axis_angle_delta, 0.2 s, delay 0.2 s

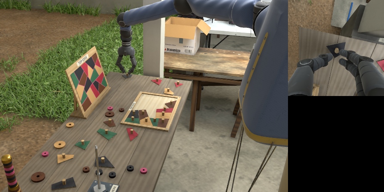R 809 -851 54, 1 0 -100, -100 -3 -1, 18, tips 0 -21 176, 15 20 178, -15 20 178. Base. Camera 358 1130 966, 15 -87 -48, -99 -17 0

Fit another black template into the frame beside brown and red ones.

position: 0.0 -0.6 -1.9; rotation: -0.62 -0.76 -0.17 0.3; gripper: 1.0; thumb: 0.0 0.4 0.0; index: 0.0 -0.4 0.0; middle: 0.0 -0.5 0.0
base: 0.0 0.0 0.0
